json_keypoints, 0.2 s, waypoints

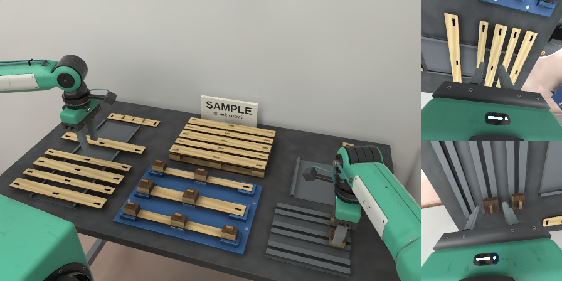R 569 -485 45, 0 0 -100, 99 11 0, 50. L 541 205 128, 0 0 -100, -99 -11 0, 34. Base. Camera -54 -440 731, 73 33 -60, 40 -91 -1
{"right": {"points": [569.8, -484.6, 164.9, 534.7, -489.0, 45.1, 604.0, -481.0, 44.8]}, "left": {"points": [540.9, 205.1, 248.4, 514.7, 201.7, 128.3, 568.2, 207.7, 128.5]}, "base": [0.0, 0.0, 0.000]}

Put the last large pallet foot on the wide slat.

{"right": {"points": [570.2, -485.4, 149.3, 535.2, -489.3, 29.4, 604.6, -481.9, 29.2]}, "left": {"points": [541.3, 204.9, 248.2, 515.1, 201.4, 128.1, 568.6, 207.4, 128.3]}}
